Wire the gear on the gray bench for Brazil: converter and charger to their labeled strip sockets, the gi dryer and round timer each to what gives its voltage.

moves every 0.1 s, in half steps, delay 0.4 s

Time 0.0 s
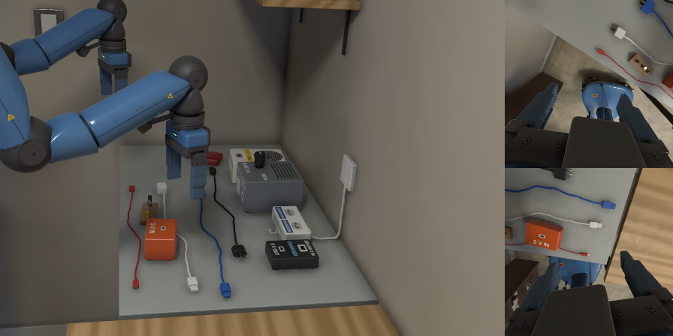C524 R474638540500600500554500416094e410603499 L415630654500600500554500416094e359596603

hold
R501504503498496499500 L500502500502496501500
R502510507494488498491 L497504501504488500489
R501518513489478496500 L497510503507476498500
R502524518481466495491 L495514507511464498487
R501526522476458495500 L493518508515456499500
R500526523474454497492 L491520507515452499490
R496522522472454500500 L491518507516452497500
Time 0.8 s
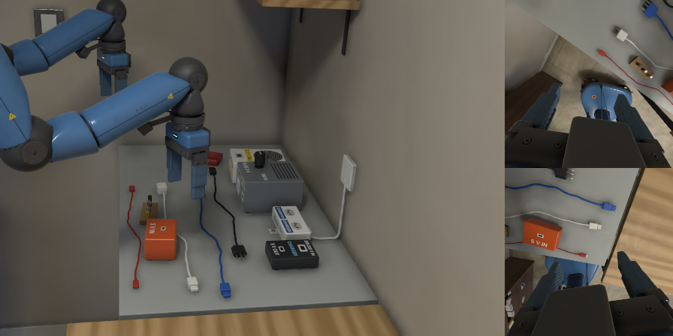C524 R475640542502600495561495421085e410602501 L415632655500600503562502421083e358597602

R494514521471456504491 L490516505516454497490
R491510518468458505500 L490516505516454497500
R489506517467458507492 L489518507516454497491
R489502517467458507500 L488518504516454497500
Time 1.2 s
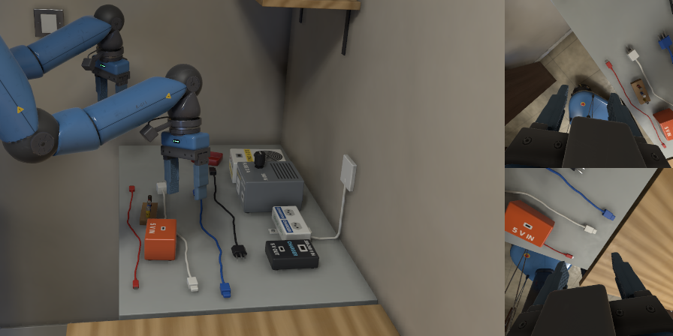C524 R475646547508597477584481449069e411600507 L413636656498599514585509449062e355599598

R489500517467458507500 L488516504518454496500
R489498517467460507500 L486516503518456496500
R489498519467460507500 L486516503517456496500
R490496520467458507500 L486516503517456496500
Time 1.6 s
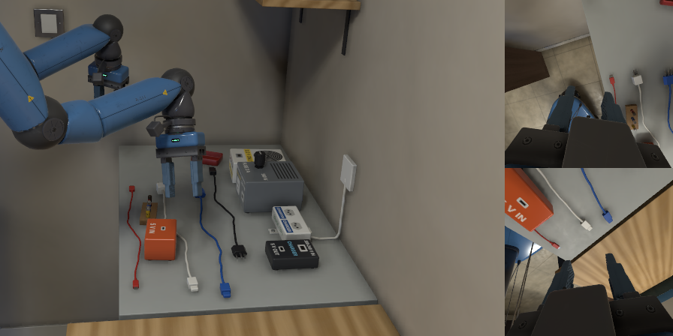C524 R473648551515589457596477484052e412597516 L411640657493597525598512483043e353601595

R489496519467458509500 L484516503517456496500
R489496519467460507500 L484516503517456496500
R489494517467464507500 L485514501517458496500
R491494514474472507500 L487512500512466496500
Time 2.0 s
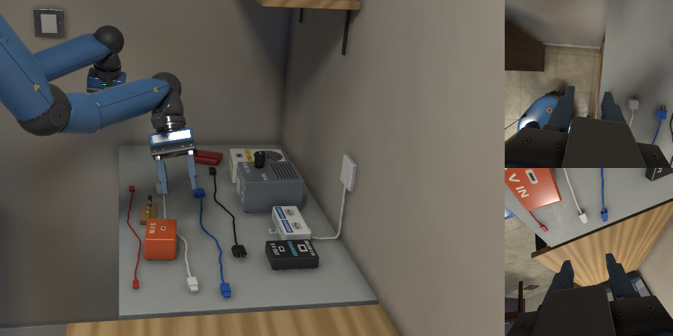C524 R470648555526577442596483521052e410593523 L408643658485593534598509519043e352602592

R494496511483480504500 L491508501510478497500
R495498507490488503500 L496504500505488498500
hold
hold
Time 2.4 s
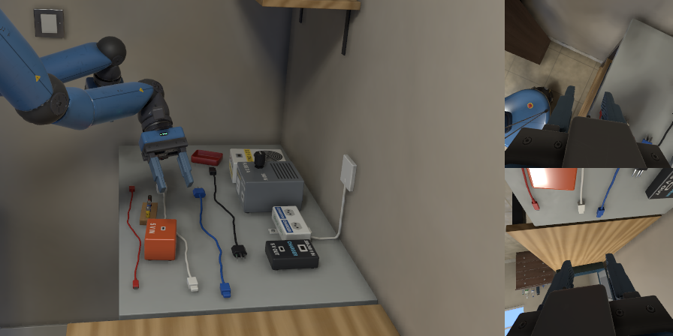C524 R468646559539564434587497549052e408591529 L404647659477589539587502549043e352602591

hold
L500498500 B501501499
B505504495
B510509490
B514513486
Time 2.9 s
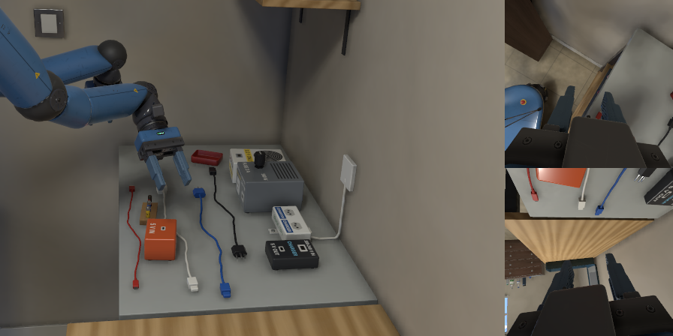C524 R468646560542562433585500553052e407590530 L404647659475589539585500553043e352602591

B518517482
R502500505 B522520478
B526523474
B529525471
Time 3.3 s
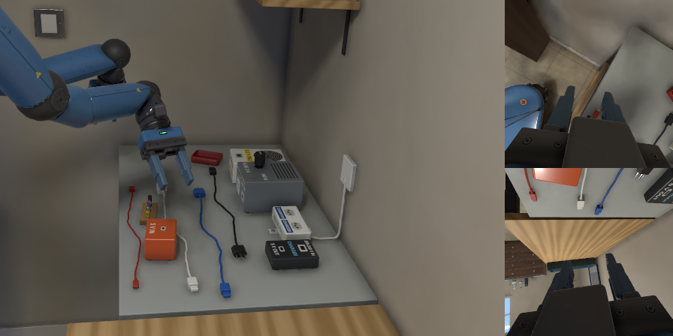C524 R470646560540562433586500551052e409590533 L409647661477588540586500551043e356602596

B531526469
B532527467
B533529466
B534530466
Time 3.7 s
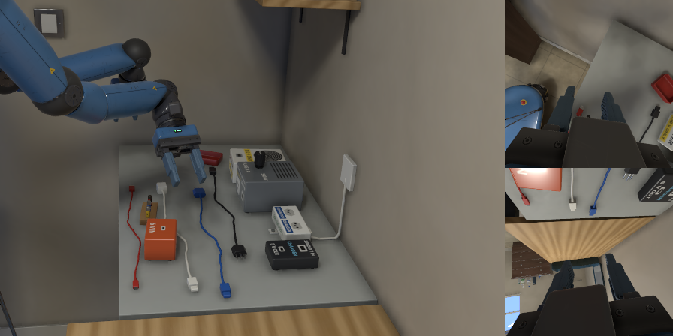C524 R477646565535562429590500544052e414590542 L424647670480589542590500544043e366602608

B533529467
B532528468
B530526469
B528524471
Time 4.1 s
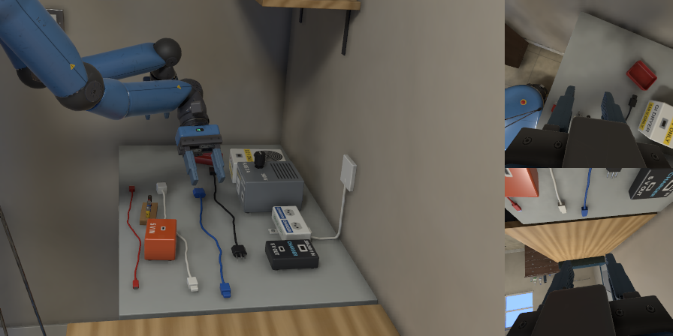C524 R488646568527562426594500535052e422590552 L446647678484589544594500534043e382602623

B525522475
B522519478
B518516482
B514512486
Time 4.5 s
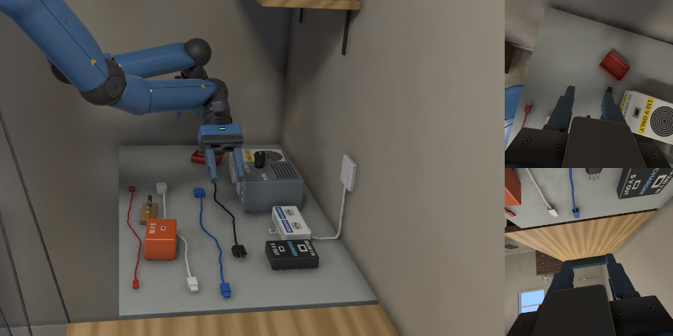C524 R498646571520562424597500525052e431590561 L467648685488589545597500525043e397602636

B509508491
B504504495
hold
hold
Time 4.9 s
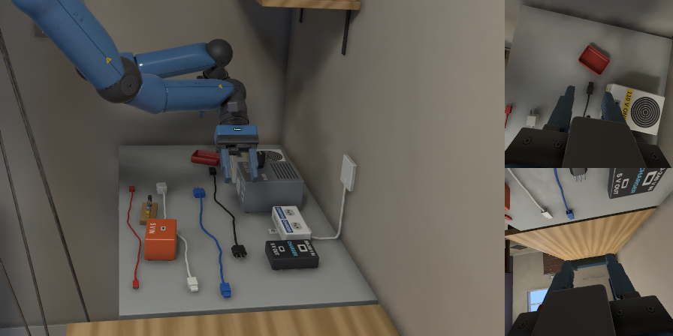C524 R504646572515562423598500520052e437590566 L480648687491589545598500519043e407602642

hold
R500500500
hold
hold
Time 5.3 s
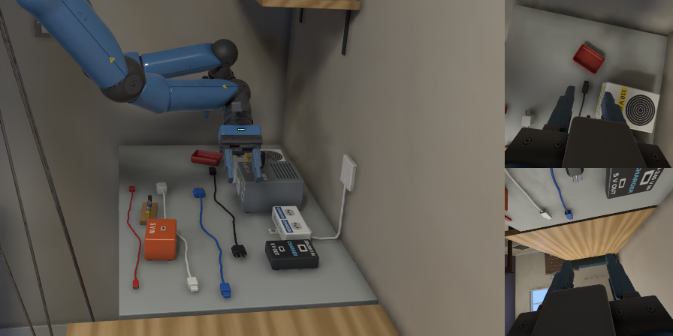C524 R505646572515562423598500519052e437590566 L481647687491589546598500519043e409602643

hold
hold
hold
R498500499 L498500499
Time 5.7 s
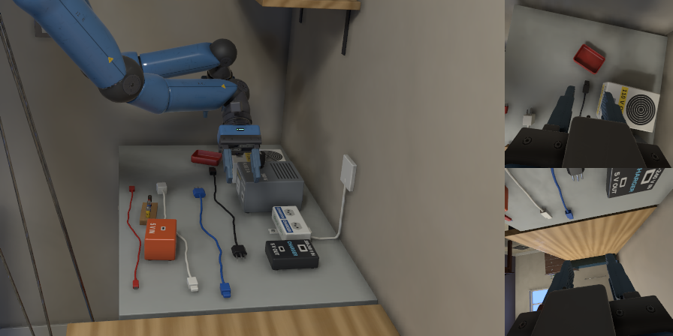C524 R505646572515562423598500519052e437590566 L481647687491589546598500519043e409602643

R500508500e500508500 L500508500e500508500
R500520500e500522500 L500520500e500522500
R500532500e500536500 L500532500e500534500
R500544500e502540501 L500544500e500540500
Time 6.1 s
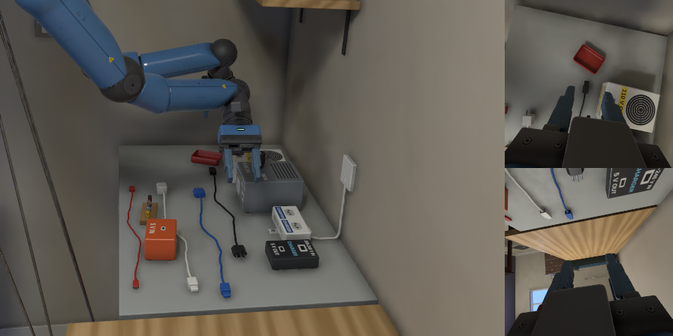C524 R504646572515562423598500519052e437590566 L481647687492589546598500519043e409602643

R500552500e503538503 L500552500e500542500
R500546500e503538503 L500546500e500540500
R500540500e500540500 L500540500e500540500
R500540500e500540500 L500540500e500540500
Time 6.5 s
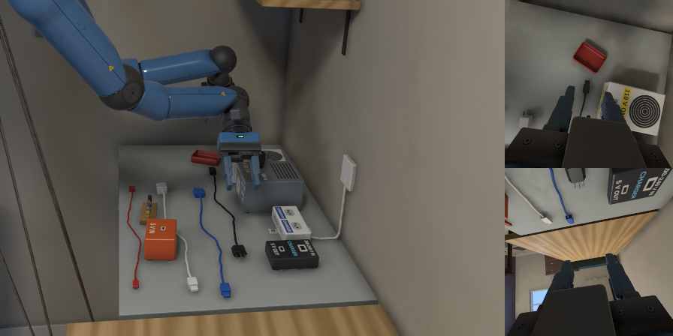C524 R505654572515562423598500519052e438597566 L481655687491589546598500519043e409609643

R498538499e498542499 L498538499e500540500
R500540500e500540500 L498538499e500540500
R500540500e500540500 L500538500e500540500
R500538500e500540500 L500540500e500540500
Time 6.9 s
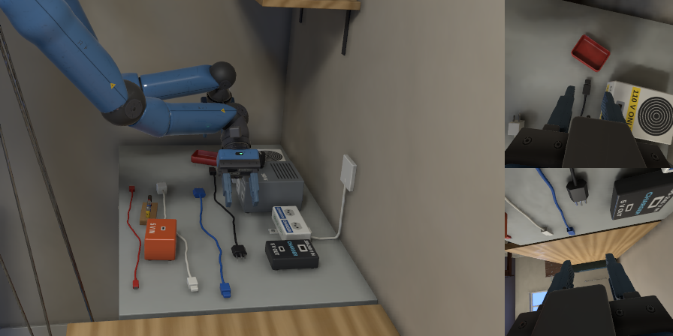C524 R505664572515562423598500519052e438606567 L481665687491589546598500519043e409618643

R498538499e498540499 L500538500e500540500
R498536499e498540499 L500536500e500540500
R500534500e498540499 L500534500e500540500
R500530500e498542499 L498530499e500540500
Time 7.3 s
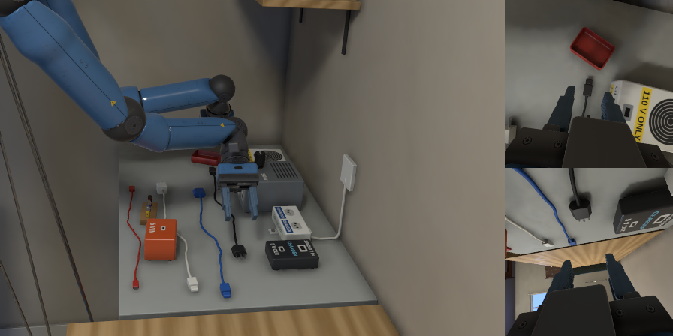C524 R505673572515562423598500519052e438615567 L481674687491589546598500519043e409627643

R500518500e497532497 L500518500e500530500
hold
hold
L498500499
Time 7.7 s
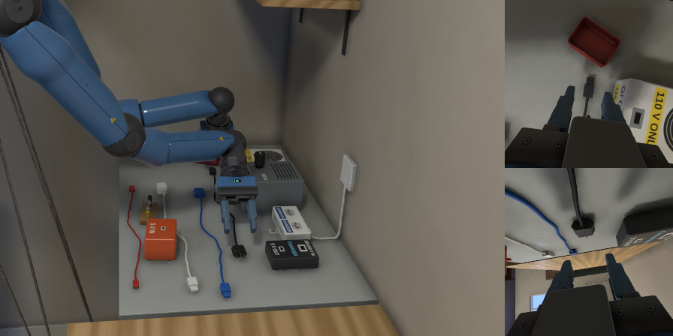C524 R505680572515562423598500519052e438624566 L481682687491589546598500519043e409636643

hold
hold
R501512503 L499514502
R500526504 L499528504
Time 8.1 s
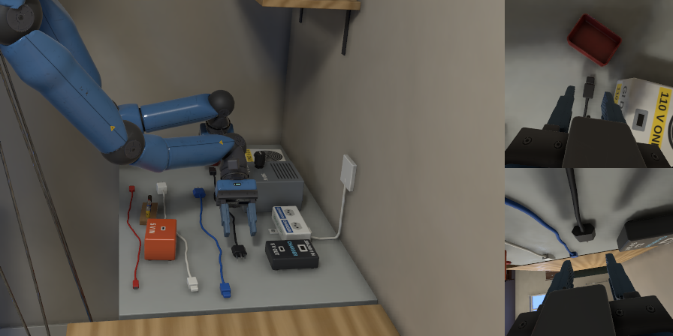C524 R505681572515562423598500519052e437625566 L481682687491589546598500519043e409637643

R500538506 L499538504
R498544506500498500500 L499544504502500501500
R499538502 L499538502
R500530500 L500528500
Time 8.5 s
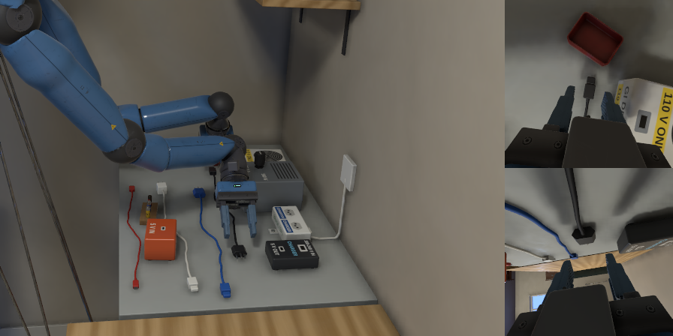C524 R505684572515562423598500519052e439624567 L481685688491589546598500519043e408637643

R500518500 L501516498
hold
hold
hold
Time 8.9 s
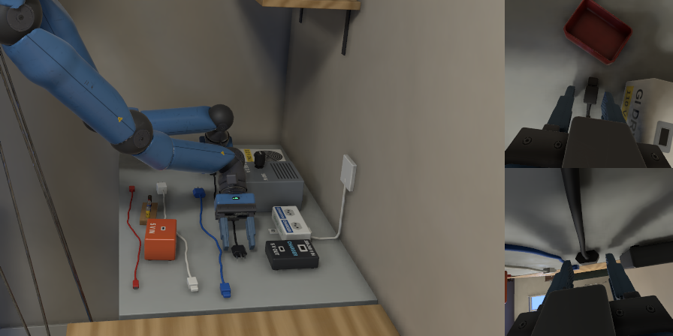C524 R505692573515561423598500519052e442620571 L481693688491588547598500519043e409637643

R499506502502500501460 L500506500498500499460
R500506500502500501460 L498506499498500499460
R500506500500500500460 L500506500500500500460
hold
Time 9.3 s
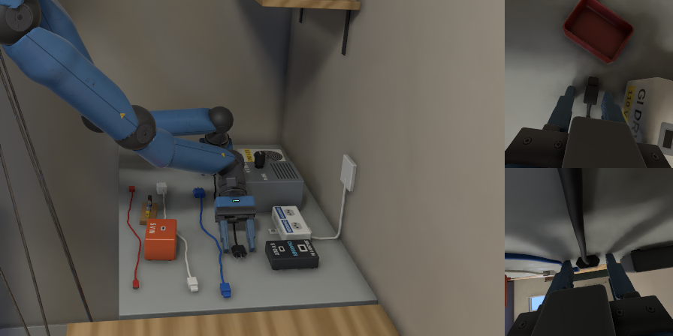C524 R505692573515561422598500520052e443619572 L481693688491588547598500519043e409637643

R500506500502500501464 L501506498
R502506501 L502506501498500499472
hold
L502506501
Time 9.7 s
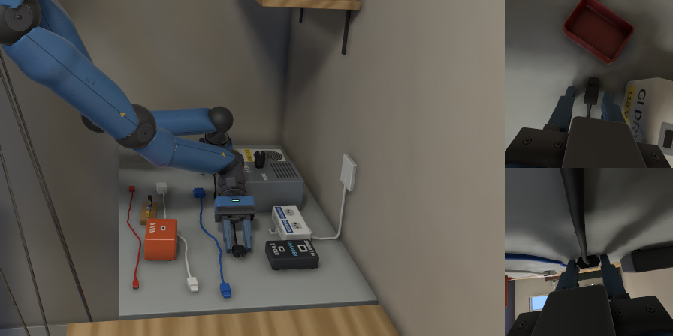C524 R504692573515561422598500520034e443618572 L481693688491588547598500519028e409637643

hold
hold
hold
hold
R504494501 L502494501
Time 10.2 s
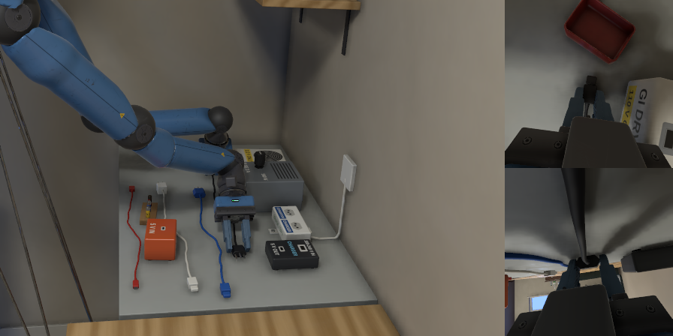C524 R504692573515561423598500519033e443619572 L481693688491588547598500519018e409637643

R504480501 L502482501
R503464503503504497500 L501462496500502500500
R502454507507508492500 L501450492500506500500
R507458515516514487500 L503452482498514499500
R512468524521522482500 L505460474497522501500
R520478531527528478500 L509470469497526501500
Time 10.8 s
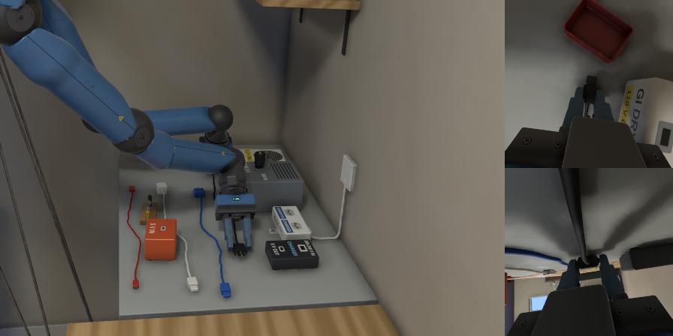C524 R505690573515562423598500519033e440622569 L481691688491588546598500518018e408638643

R525486537532530476500 L511476464496528500500
R527486538533530474500 L510478461496530500500
R527484538533532474500 L508476460496530500500
R525484535533532474500 L508474462496532500500
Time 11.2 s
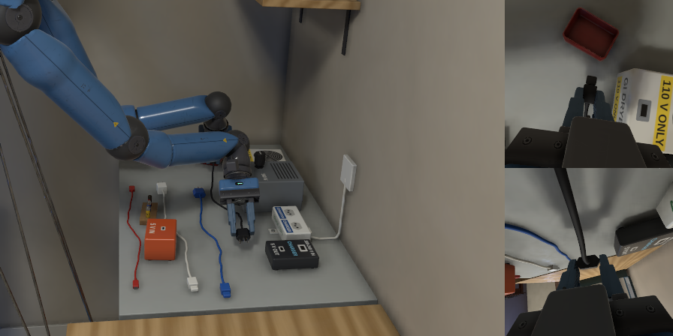C524 R507681578513571430599487505033e441623568 L482681684497589546600500505018e406639641

R528484534534532472500 L508476460496532500500
R528484534534530472500 L508476460496532500500
R530482535533530474500 L508478460496532500500
R531480533533530474500 L506478460496534500500
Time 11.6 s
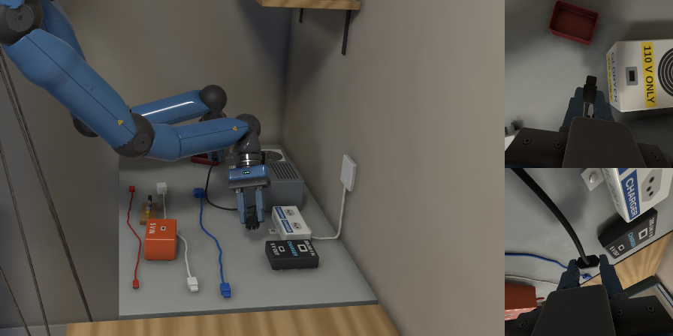C524 R513678586513584447592470476033e443621567 L485676675507590542598500482018e403640639

R531478531535528475500 L505478459496534500500
R529480530538528473500 L503480458496536499500
R529482532538528473500 L502482456496538499500
R528486534536526473500 L500484453496538499500
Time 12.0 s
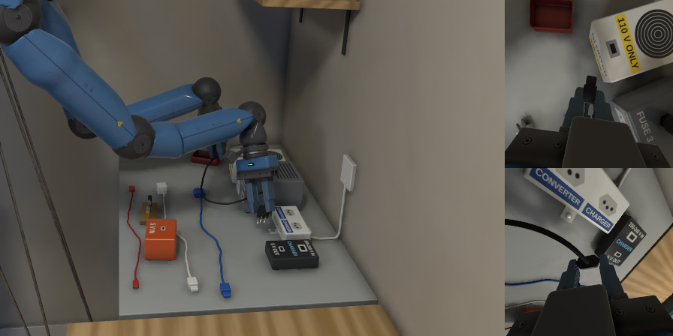C524 R520675594521592466576463446033e443622565 L487671666517592536591500458018e400641638

R530492535535526475500 L500488453498540499500
R529502536537526475500 L501492451498542499500
R529510536538526473500 L499496451496542499500
R524518534537526475500 L499500451496540499500
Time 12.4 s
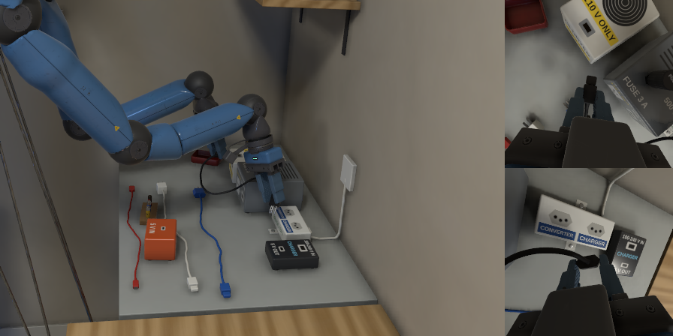C524 R526670601535593487554469422033e441625562 L487666657527592527575498434018e397642637

R520520533535522481500 L498502452497538497500
R513518528527516484500 L499502463499530497500
R506514517517510489500 L498502476498520499500
R503506510508504495500 L500500487
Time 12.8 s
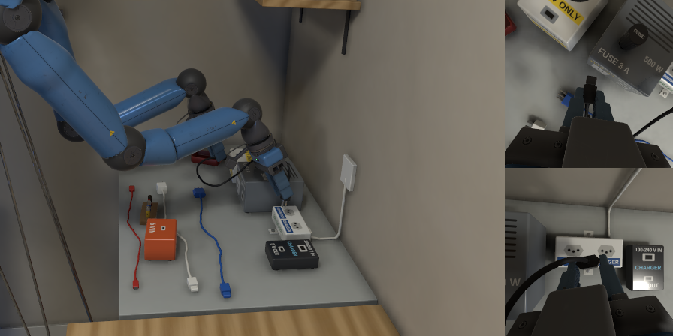C524 R533672609551586503531485406033e438628560 L487665646535593516550496414018e393642636

hold
hold
hold
R499506497
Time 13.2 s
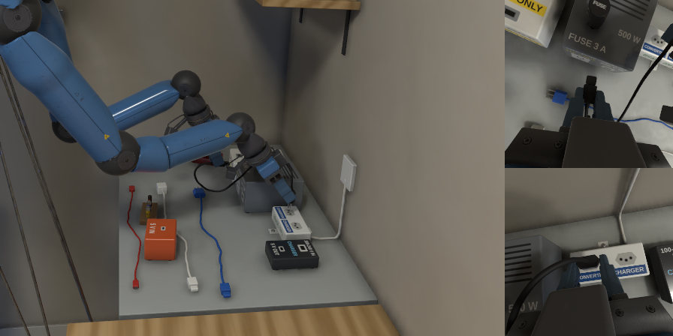C524 R535675614560579512520500402033e436629560 L487665638538592507532494406018e391643635

R497514497
R499516497
R498514499
R500514500500502500500
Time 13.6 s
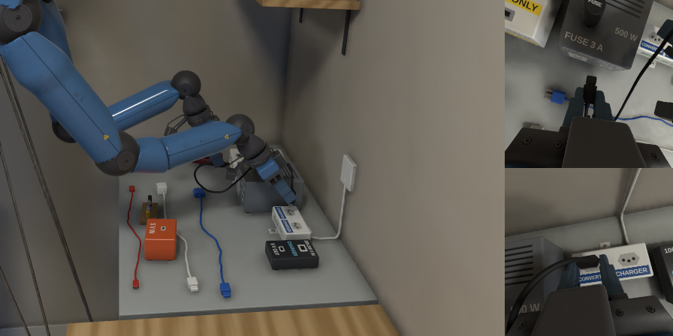C524 R535676614560579512520500402033e436629560 L487665638538592507532494406018e392643635

R498520499
R498526499499500502500
R499528497499500504500
R499532497498500506500
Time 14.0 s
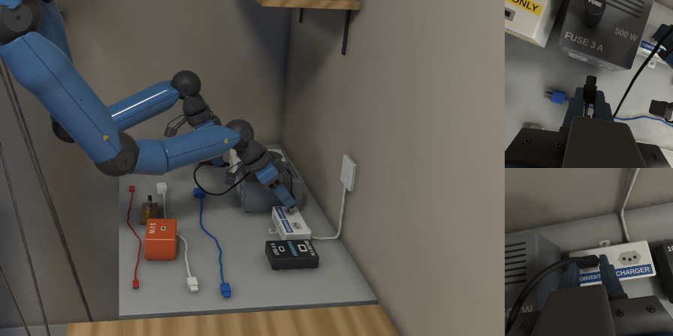C524 R535679614560579512519500402033e436629560 L487665638538592507532494406018e392643635

R499534497
R499542497497500507500
R499550497
R497544497
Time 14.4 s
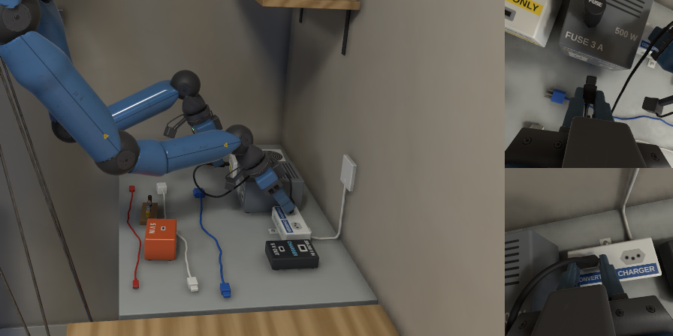C524 R535682614560579512519500402033e436629560 L487665638538592507532494406018e392643635

hold
hold
R497542497
R497530497
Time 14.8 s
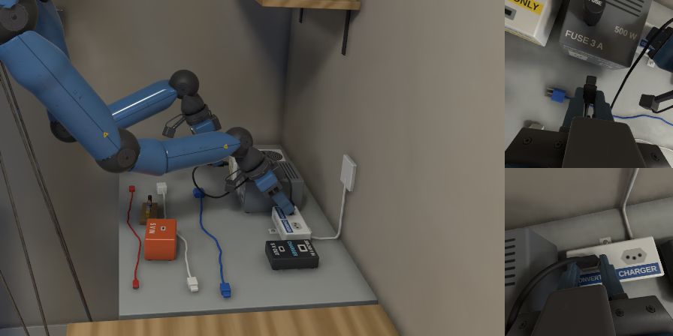C524 R535683614561578512519500402033e437628561 L486665638539592507532494406018e391643635

R497516497497498507500
R497506497498498506500
R497498497499498504500
R498496499499500502500
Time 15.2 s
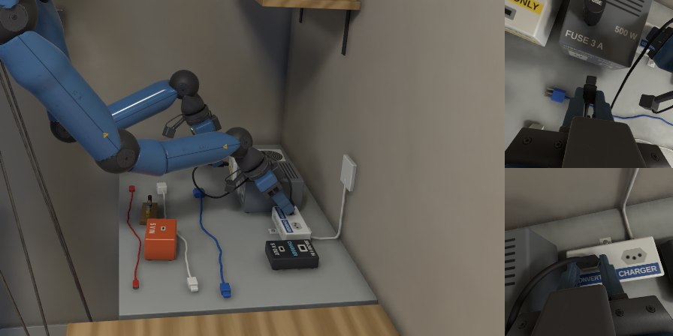C524 R535683614561578512519500402033e437629560 L487665638538592507532494406018e391643635

hold
hold
hold
R496496499499498502514
